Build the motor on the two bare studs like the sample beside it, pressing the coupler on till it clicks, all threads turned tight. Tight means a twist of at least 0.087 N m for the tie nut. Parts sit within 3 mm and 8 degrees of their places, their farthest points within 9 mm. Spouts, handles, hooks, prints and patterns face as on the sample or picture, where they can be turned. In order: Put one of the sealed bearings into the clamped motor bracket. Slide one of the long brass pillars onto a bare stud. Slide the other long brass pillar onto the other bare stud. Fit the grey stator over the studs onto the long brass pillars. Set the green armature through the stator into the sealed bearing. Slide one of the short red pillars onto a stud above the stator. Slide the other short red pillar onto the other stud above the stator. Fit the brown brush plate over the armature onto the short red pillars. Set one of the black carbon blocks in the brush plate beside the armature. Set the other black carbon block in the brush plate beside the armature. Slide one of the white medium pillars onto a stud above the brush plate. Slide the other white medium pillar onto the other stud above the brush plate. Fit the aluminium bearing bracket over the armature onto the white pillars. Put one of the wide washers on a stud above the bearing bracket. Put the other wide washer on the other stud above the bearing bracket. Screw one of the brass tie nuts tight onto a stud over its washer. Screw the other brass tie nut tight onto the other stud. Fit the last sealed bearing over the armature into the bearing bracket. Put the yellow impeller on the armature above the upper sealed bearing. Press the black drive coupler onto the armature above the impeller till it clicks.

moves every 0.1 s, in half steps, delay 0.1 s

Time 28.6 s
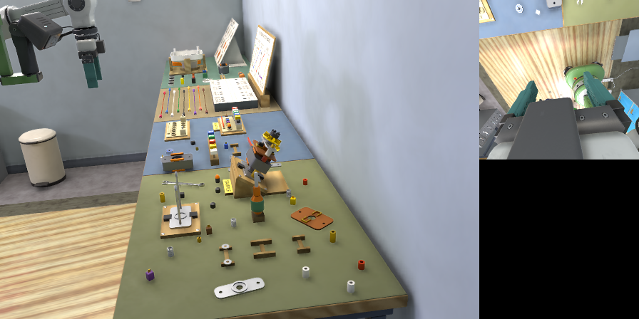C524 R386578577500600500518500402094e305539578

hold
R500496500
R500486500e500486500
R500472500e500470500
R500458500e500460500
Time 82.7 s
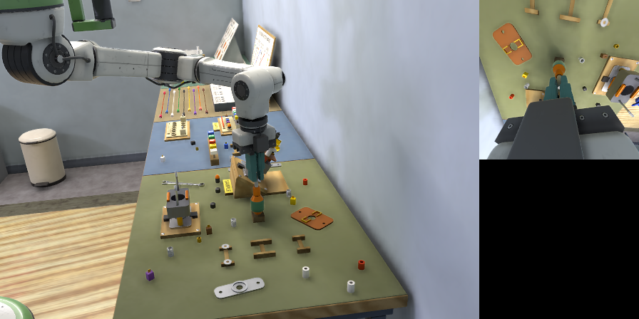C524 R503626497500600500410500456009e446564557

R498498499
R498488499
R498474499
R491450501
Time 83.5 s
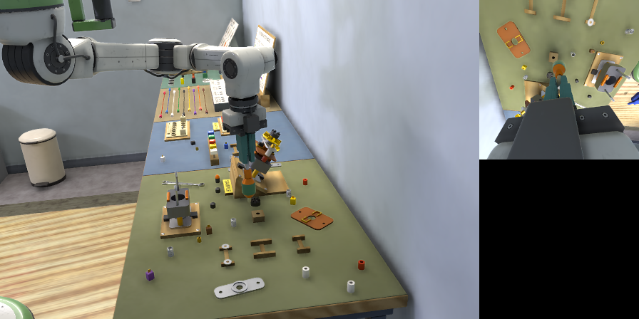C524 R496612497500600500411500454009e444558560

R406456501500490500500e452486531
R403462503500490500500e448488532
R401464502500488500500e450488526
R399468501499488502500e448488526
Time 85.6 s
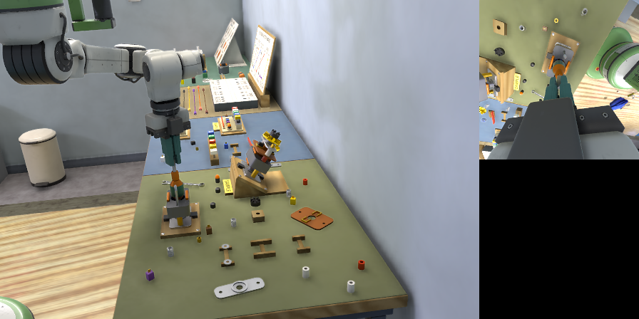C524 R452614498500600500420500440009e416563572

R500518500
R498522499
R500522500
R500520500
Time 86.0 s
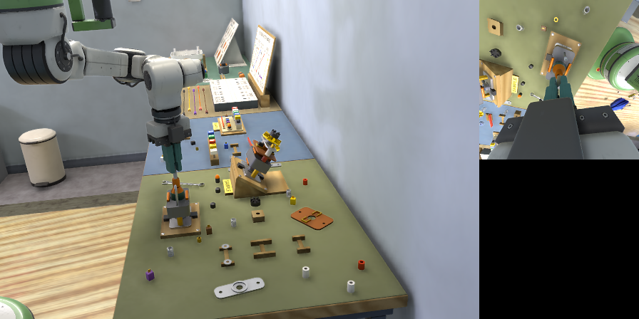C524 R452618498500600500420500440009e415565572

R500518500
R498518499
R498520499
R500518500
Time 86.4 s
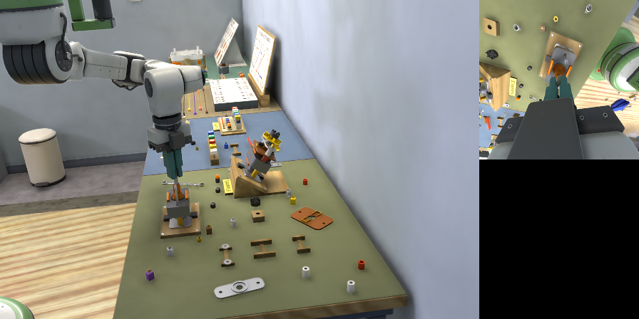C524 R452623498500600500420500440009e414568571

R500518500
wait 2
R500506500
R500498500
R500496500
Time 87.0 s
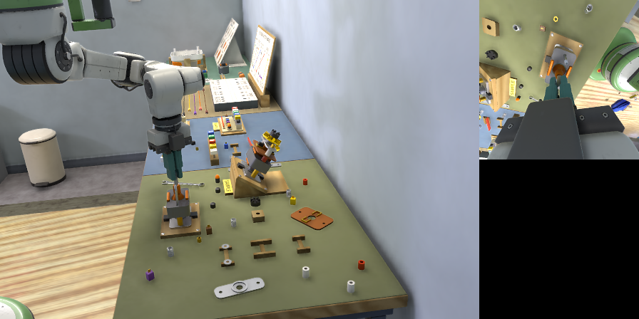C524 R452623498500600500420500440009e414568571

hold
hold
R500496500500500500510
R500496500500500500506
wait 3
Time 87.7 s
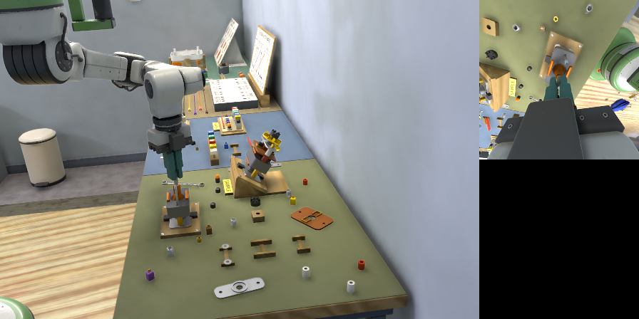C524 R452622498500600500420500440014e414568571

hold
R500494500
R500480500
R503462497
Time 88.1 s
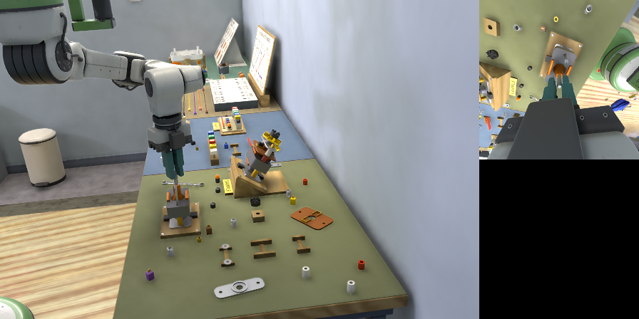C524 R453621498500600500420500440015e414567571

R511446493e530466500
R530452481496496499511e546470491
R559474468495494496500e560494482
R581498455493492495500e573512469
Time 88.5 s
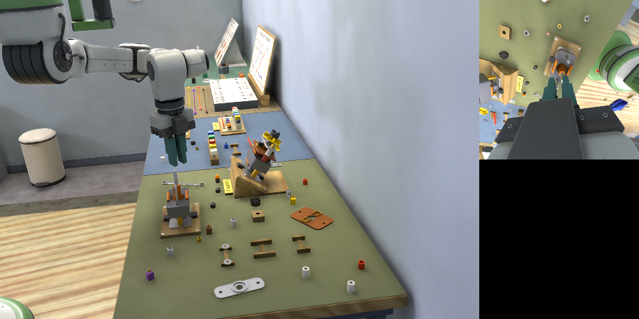C524 R457612495501600498421500438015e420562571

R594510447492492493500
R599516445491492490500
R599522445491490490500
R601526446490490492500
